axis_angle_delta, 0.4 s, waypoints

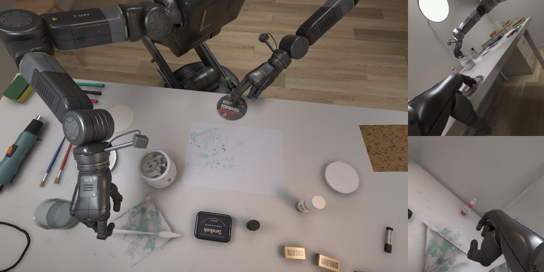R 535 -602 863, 28 -20 -94, 75 -56 35, 13, tips 17 27 107, 17 67 108, 6 44 74, -10 40 66, -21 39 59. L 405 -83 736, 2 -49 -87, -4 87 -49, 96, tips 15 12 123, 23 -106 124, 6 -106 125, -10 -40 66, -22 -39 60. Camera 689 -434 1381, -35 21 -91, 59 80 -4

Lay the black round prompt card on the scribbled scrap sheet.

right position: 0.0 0.0 0.0; gripper: 1.3; thumb: 0.0 0.0 0.0; index: 0.0 0.0 0.0; middle: 0.0 0.0 0.0; ring: 0.0 0.0 0.0; little: 0.0 0.1 0.0
left position: -2.3 2.2 -0.4; rotation: -0.25 -0.83 0.50 0.1; thumb: 0.0 0.0 0.0; index: 0.1 0.1 0.0; middle: 0.1 0.1 0.1; ring: 0.0 -0.1 0.1; little: 0.0 0.0 0.0
